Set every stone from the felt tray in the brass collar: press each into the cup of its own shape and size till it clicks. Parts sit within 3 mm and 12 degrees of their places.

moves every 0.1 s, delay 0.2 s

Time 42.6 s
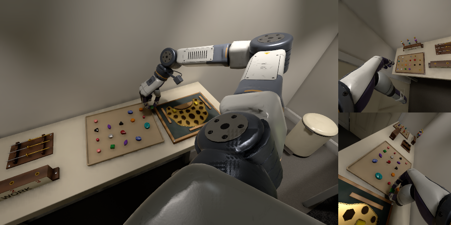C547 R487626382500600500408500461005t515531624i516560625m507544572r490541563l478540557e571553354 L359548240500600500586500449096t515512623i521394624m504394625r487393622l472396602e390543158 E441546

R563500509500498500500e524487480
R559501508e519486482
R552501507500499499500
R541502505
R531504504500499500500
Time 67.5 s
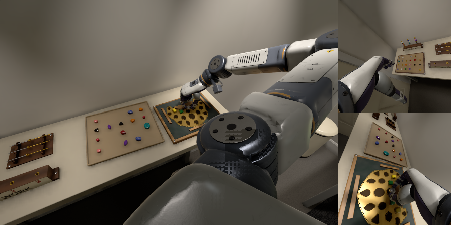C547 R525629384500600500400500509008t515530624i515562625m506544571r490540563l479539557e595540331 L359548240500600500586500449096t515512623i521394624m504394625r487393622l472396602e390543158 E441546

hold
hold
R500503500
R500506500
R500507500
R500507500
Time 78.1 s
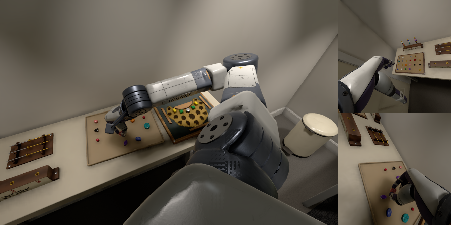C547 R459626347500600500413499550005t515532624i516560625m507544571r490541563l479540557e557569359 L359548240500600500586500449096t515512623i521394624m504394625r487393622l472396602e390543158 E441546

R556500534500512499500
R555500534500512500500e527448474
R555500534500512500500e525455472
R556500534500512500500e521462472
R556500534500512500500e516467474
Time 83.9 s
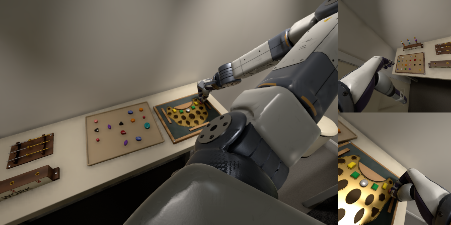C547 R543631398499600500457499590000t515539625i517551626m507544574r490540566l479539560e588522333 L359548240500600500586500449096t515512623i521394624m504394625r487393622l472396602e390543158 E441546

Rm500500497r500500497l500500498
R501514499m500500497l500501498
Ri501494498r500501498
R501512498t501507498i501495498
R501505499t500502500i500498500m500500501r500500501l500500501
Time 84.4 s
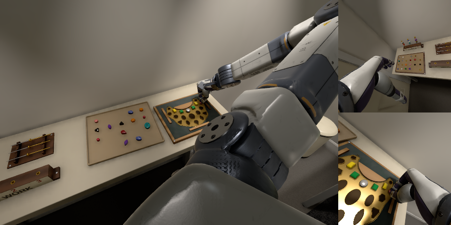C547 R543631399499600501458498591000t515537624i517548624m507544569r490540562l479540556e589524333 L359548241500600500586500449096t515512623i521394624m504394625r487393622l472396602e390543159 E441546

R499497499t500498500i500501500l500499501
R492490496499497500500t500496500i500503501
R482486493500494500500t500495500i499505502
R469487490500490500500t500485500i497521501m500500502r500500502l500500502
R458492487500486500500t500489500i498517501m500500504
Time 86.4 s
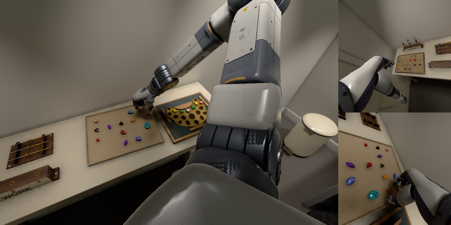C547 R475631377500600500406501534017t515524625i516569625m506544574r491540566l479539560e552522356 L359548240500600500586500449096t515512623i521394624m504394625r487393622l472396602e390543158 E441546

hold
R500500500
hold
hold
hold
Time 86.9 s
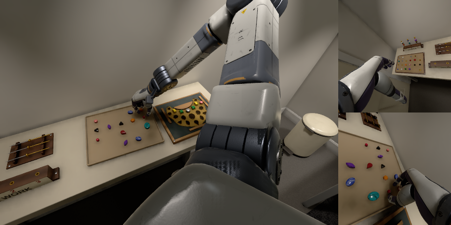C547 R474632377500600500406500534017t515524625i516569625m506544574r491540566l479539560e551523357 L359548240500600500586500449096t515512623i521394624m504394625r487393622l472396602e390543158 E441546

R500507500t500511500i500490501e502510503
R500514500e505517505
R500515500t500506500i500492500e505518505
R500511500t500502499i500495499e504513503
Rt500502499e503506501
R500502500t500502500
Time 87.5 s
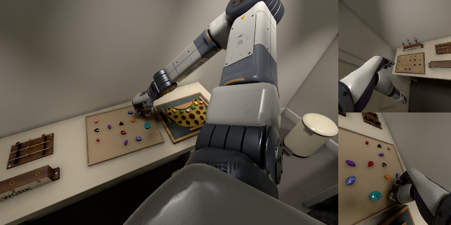C547 R474636377500600500406501534003t515534625i516560626m506544574r491540566l479539560e552528358 L359548240500600500586500449096t515512623i521394624m504394625r487393622l472396602e390543158 E441546

Ri501497499l500500499e501501500
Rm500500499r499500499e501501500
Rt500502499i501497499m500500498r499500498l500500498e500500500
Ri500498500e500500500
Re500500500
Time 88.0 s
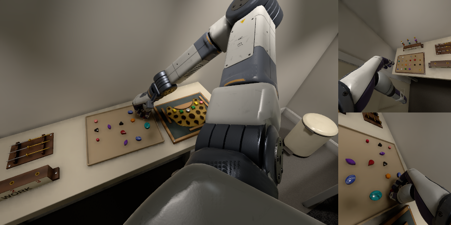C547 R474637377500600500406500534002t515534625i516558625m506544574r490540566l479539559e553530358 L359548240500600500586500449096t515512623i521394624m504394625r487393622l472396602e390543158 E441546

Rm500499499r500500499e501501500
Re500500500
R500500500e500500500
R500498500e498497500
R500494500e499492498
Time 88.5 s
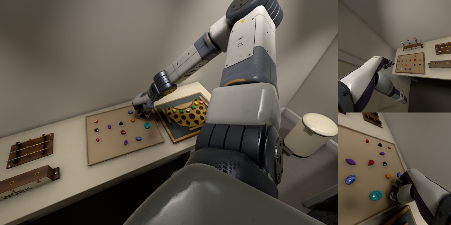C547 R474637377500600500406500534001t515534624i516558626m506543572r490540564l479539558e553530358 L359548240500600500586500449096t515512623i521394624m504394625r487393622l472396602e390543158 E441546

R500487500e497485496
R500483499e495480494
R499487500e496484496
R500495500e498494498
Re499499500
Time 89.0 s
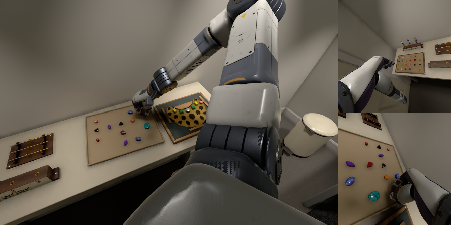C547 R474633377500600500406500534001t515534624i516558626m506543571r490540563l479539558e552525357 L359548240500600500586500449096t515512623i521394624m504394625r487393622l472396602e390543158 E441546

Re499499500
hold
hold
hold
R507494503
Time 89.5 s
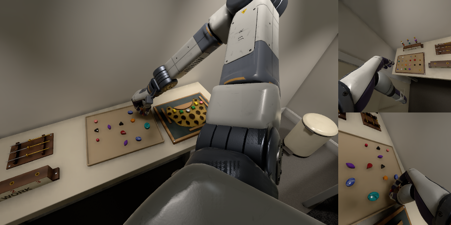C547 R474632377500600500406500534001t515534624i516558626m506543571r490540563l479539558e551523356 L359548240500600500586500449096t515512623i521394624m504394625r487393622l472396602e390543158 E441546

R517488507
R529485513
R538488516
R547493520e510483487
R553498523500500500500e513490489
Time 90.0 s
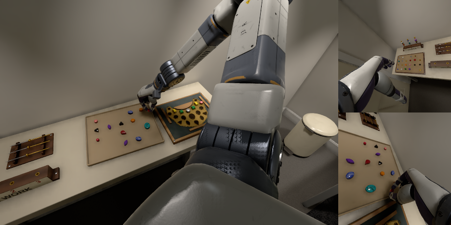C547 R483627380500600500406500534001t515534624i516558626m506543571r490540563l479539558e552516353 L359548240500600500586500449096t515512623i521394624m504394625r487393622l472396602e390543158 E441546

R556501524e512493491
R556500525e506495494
R556500524e505498497
R554500523e505501499
R550501521e505504501
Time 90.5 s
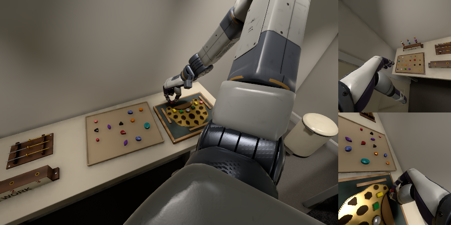C547 R509626392500600500406500534001t515534624i516558626m506543571r490540563l479539558e557511348 L359548240500600500586500449096t515512623i521394624m504394625r487393622l472396602e390543158 E441546

R544501519e504506502
R536503516e504508503
R527505512e504509503
R518506508e504509503
R512506505e503508503
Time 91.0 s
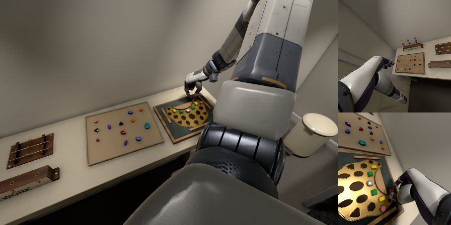C547 R531627401500600500406500534001t515534624i516558626m506543571r490540563l479539558e559513348 L359548240500600500586500449096t515512623i521394624m504394625r487393622l472396602e390543158 E441546

R507505503e502505502
R504504501e501504502
hold
R500501500
R500500500
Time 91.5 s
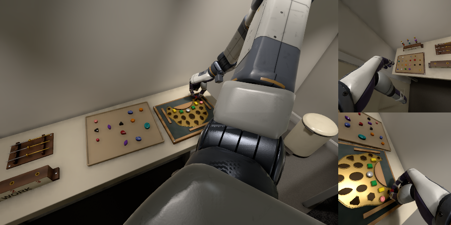C547 R536629403500600500406500534001t515534624i516558626m506543571r490540563l479539558e561516350 L359548240500600500586500449096t515512623i521394624m504394625r487393622l472396602e390543158 E441546

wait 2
R500503500
R500505500
R500507500
R500507500
R500507500
R500505500
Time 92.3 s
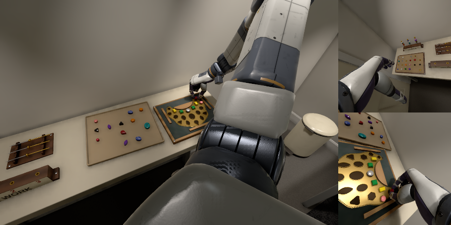C547 R536631403500600500406500534001t515534624i516558626m506543571r490540563l479539558e561518350 L359548240500600500586500449096t515512623i521394624m504394625r487393622l472396602e390543158 E441546

hold
R500501500
hold
hold
Rt501501500i500499500
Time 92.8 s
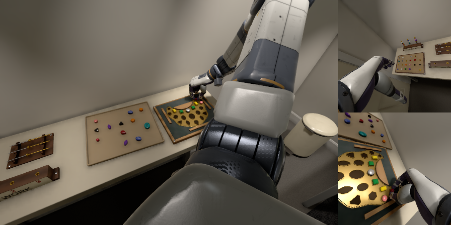C547 R536633403500600500406500534001t515534624i516557626m506543571r490540563l479539558e562519351 L359548240500600500586500449096t515512623i521394624m504394625r487393622l472396602e390543158 E441546

R500500500t500501500i500501500
Rt500498500i500502500
R500498500t500496500i500503500
R500494500t500497500
R500490500t500499500i499504500m500500501r500500501
R500491500m500500502l500500501
R500494500i499502500r500500502l500500502
hold
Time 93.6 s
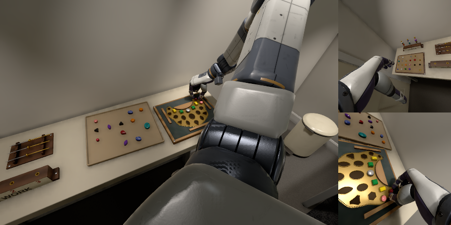C547 R536631403500600500406500534006t515531624i516561626m506543572r490540564l479539558e561518350 L359548240500600500586500449096t515512623i521394624m504394625r487393622l472396602e390543158 E441546

Rm500500501
Rr500500501
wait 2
Rt500505500i501494500
hold
Rt500505500i501493500
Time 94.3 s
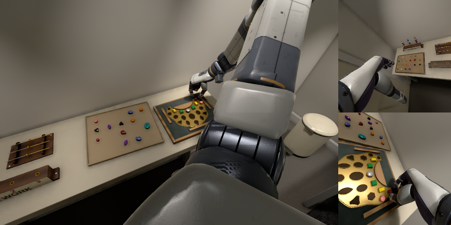C547 R536629403500600500406500534007t515531624i515562626m506543574r490540566l478539559e561517350 L359548240500600500586500449096t515512623i521394624m504394625r487393622l472396602e390543158 E441546

Rt500504500i501493500
Rt500504500i501494499
Rt499504500
R500503500t500504500
R500508500t500503500
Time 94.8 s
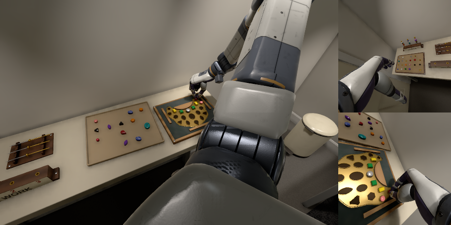C547 R536629403500600500406500534000t515538624i517552625m506543574r490540566l478539559e561517350 L359548240500600500586500449096t515512623i521394624m504394625r487393622l472396602e390543158 E441546

R501513500t500505498i500494498m500500499r500500499
R501514500m500500497r500500497l501500497
R501515499t501508497i501492498
R501514500t501508498m500500497r500500497
Rm500500497r500501498l500501498
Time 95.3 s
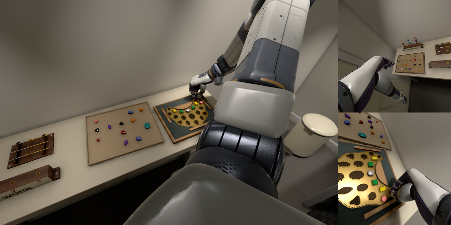C547 R536632404500600501406499534000t514539624i517551625m506543572r490540564l479539558e562519352 L359548241500600500586500449096t515512623i521394624m504394625r487393622l472396602e390543159 E441546

Rt502510497i502492497r500501498
Rt502509497i501494498m500500498r500501498
R502513500
R502505500t501503499i499500500m500500501r500500501l500500501
R501496499t501493500i499511501m500500504r500500502l501499502
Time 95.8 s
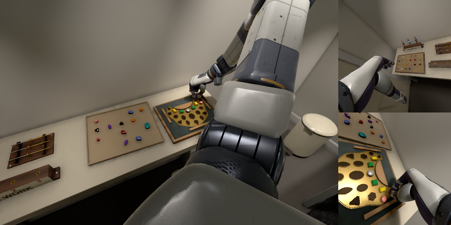C547 R536631405500600501406499534000t514539624i517550625m506543568r490541561l479540555e562519352 L359548241500600500586500449096t515512623i521394624m504394625r487393622l472396602e390543159 E441546

R493490496499496500500t501487500i498517501m500500506r500501503l501498503
R482486490500492500500t501486500i499516499r500500502
R468487482500487500500t500491500i499512499r500500502l500500502
R457491476500482500500
R448497472500477500500r500500502
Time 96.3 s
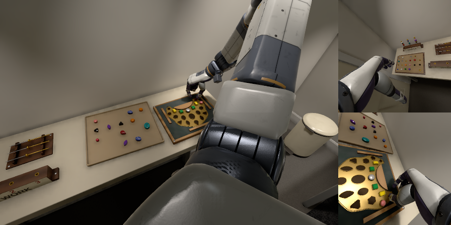C547 R532627401500600500404500528013t515526624i516565625m506543574r490541564l479538558e560515349 L359548240500600500586500449096t515512623i521394624m504394625r487393622l472396602e390543157 E441546

R442500469500475500500r500499501e478496506
R439501467500474501500r500499501e473497508
R439500466500474501500e470499509
R438499465499473500500e466501509
R439499466499474500500e462502508
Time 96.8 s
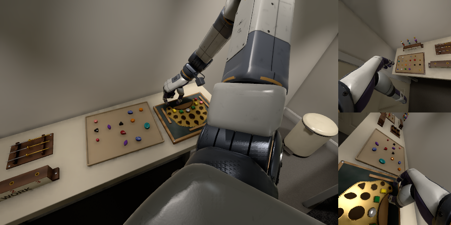C547 R504626386500600500401500487017t515524624i515569625m506543574r490540566l479539559e551512351 L359548240500600500586500449096t515512623i521394624m504394625r487393622l472396602e390543158 E441546

R439500467500474500500e457503508
R438500467500474501500e452503506
R438500466499473501500e451506504
R438500466499473501500e457513505
R438500466500474501500e464519506
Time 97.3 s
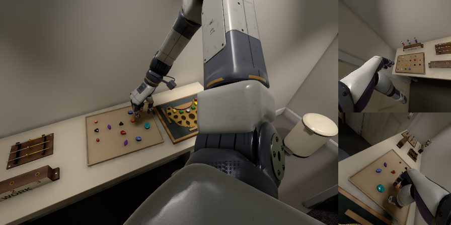C547 R473626369500600500417501444017t515524624i515569625m506543574r490540566l479539559e530512355 L359548240500600500586500449096t515512623i521394624m504394625r487393622l472396602e390543158 E441546

R440500468500475501500e466524506
R445503470500477501500e466527505
R451507474500480501500e463525501
R461509479500484501500e466523499
R470509483500487500500e471519497
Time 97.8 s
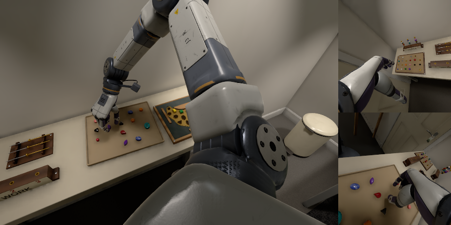C547 R444627352500600500449500414017t515524624i515570625m506543574r490540566l479539559e509521357 L359548240500600500586500449096t515512623i521394624m504394625r487393622l472396602e390543158 E441546

R480508489500491500500e478514497
R486506493500494501500e483508496
R493505496e488503496
R496503497e491500496
R498502499500500500500
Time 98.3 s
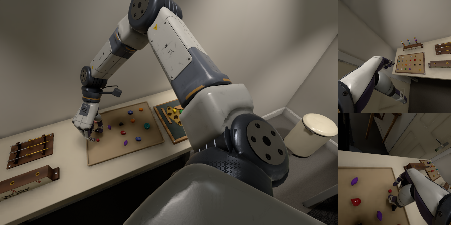C547 R431631346500600500465500406017t515524624i515570625m506543574r490540566l479539559e496529355 L359548240500600500586500449096t515512623i521394624m504394625r487393622l472396602e390543158 E441546

hold
hold
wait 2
R501502499t500506500i500496500
Rt500511500i500490500
R501502500i500490500
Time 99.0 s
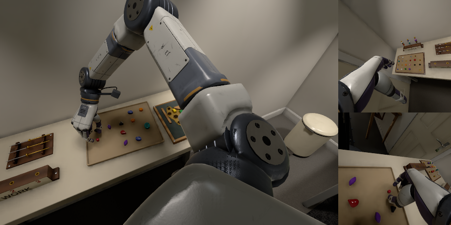C547 R431632345500600500466500406017t515524624i515570625m506543574r490540566l479539559e493529354 L359548240500600500586500449096t515512623i521394624m504394625r487393622l472396602e390543158 E441546

Rt500504500i500496500
Rt500501500i500498500
Rt500501500i500499500m500500499r500500499
Rt500502500i500497500m500501500r499500500
R500500500500502500500t500500499i500501500m500501500r499500500
R500500500500508500500t500496500i500504500m500500501r500500501
R500500500500516500500t500492500i500508500e515498506
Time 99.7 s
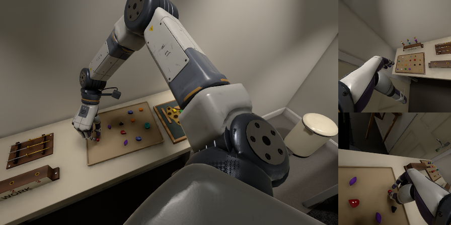C547 R431632345500600500466500406002t515535624i516559625m506544574r490540566l479539559e493530354 L359548240500600500586500449096t515512623i521394624m504394625r487393622l472396602e390543158 E441546

R500500500500523500500t500490500i499509500m500499500
R500500500500527500500t500493500
R501500500500525500500
R501501500500520500500
R500500500500514501500
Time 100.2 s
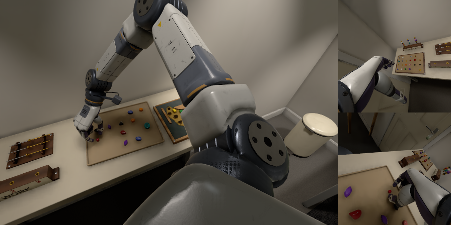C547 R431632345500600500440500420015t515526624i515568625m506544575r490540566l479539559e499528356 L359548240500600500586500449096t515512623i521394624m504394625r487393622l472396602e390543158 E441546

R500500501500509501500
hold
R500501500500501500500
hold
hold
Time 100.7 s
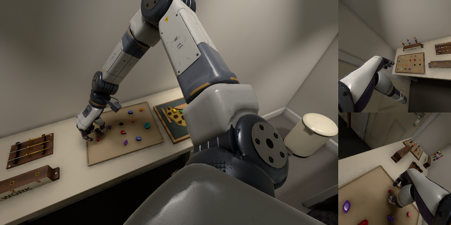C547 R431632345500600500423500436017t515524624i515569625m506543574r490540566l479539559e503525357 L359548240500600500586500449096t515512623i521394624m504394625r487393622l472396602e390543158 E441546

hold
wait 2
R500507499t500508500i500493500
R499513499t500502500i500498500r500500499
R500514500t500502500i500498500m500500498r500500498l500500499
R500510500t500504500i500495500m500501500r500500499l500500501
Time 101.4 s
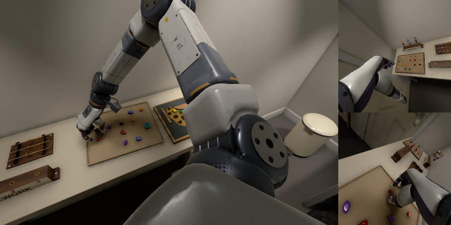C547 R431633345500600500423500436015t515526624i515568625m506543574r490540566l479539559e503526357 L359548240500600500586500449096t515512623i521394624m504394625r487393622l472396602e390543158 E441546

R500505500t500504500i500496500r500500501l500500501
Rt500505500i500495500m500500501r500500501
Rt500505500i501494500
Rt500504500
Ri501496499m500500499r500500499l501500499
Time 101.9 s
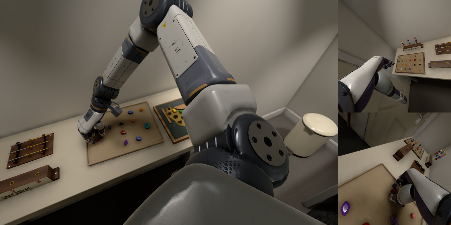C547 R431637345499600500423499436007t515531624i515563626m506544574r490540566l478539560e501529358 L359548240500600500586500449096t515512623i521394624m504394625r487393622l472396602e390543158 E441546

Rt500503499i501495498m500500498r500500498l501500498
Rt500501500i500497499m500500501r500500501l501500500
Rt500501500i500497500m500499500r500500501
Rm500500499r500500499l500500499
hold
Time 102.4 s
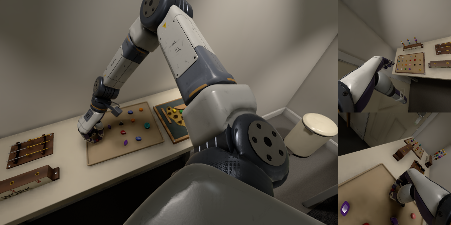C547 R431637345499600500423499436001t515535624i516559625m506544573r490540565l479539559e502529358 L359548240500600500586500449096t515512623i521394624m504394625r487393622l472396602e390543158 E441546

R501500501m500500498
R501497501i500499499
R500490501t501500500
R500483500m500500501
R500486499t500502499i500499500
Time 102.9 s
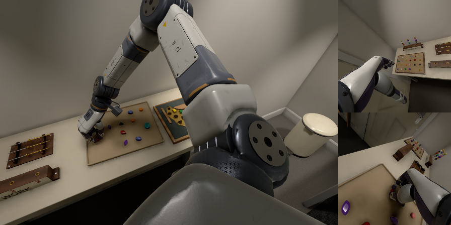C547 R431636345500600500423500436001t515534625i516559625m506543572r490540564l479539558e502529357 L359548240500600500586500449096t515512623i521394624m504394625r487393622l472396602e390543158 E441546

Rt500503499
R500500500m500500499
Ri500498499r500501499
hold
R504497502
